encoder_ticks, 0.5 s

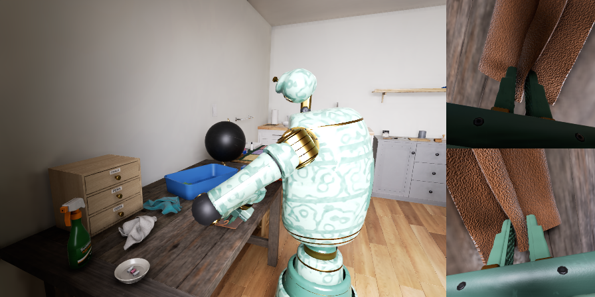R joints 41 50 -77 136 33 -89 19, 384 -138 28, 57 20 -79, 81 -3 58, 17. L joints 64 36 -104 134 38 -103 51, 372 80 30, 59 -19 -79, -81 -11 -58, 13. Torso joints 276. Base. Camera -25 981 539, 42 -89 -19, -91 -42 0
2511,2617,1168,3599,2418,1036,2266,17,2773,2457,862,3573,2481,880,2624,13,276,0,0,2048

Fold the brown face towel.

2516,2616,1171,3602,2436,1028,2266,26,2774,2456,865,3577,2487,877,2623,26,277,0,0,2048
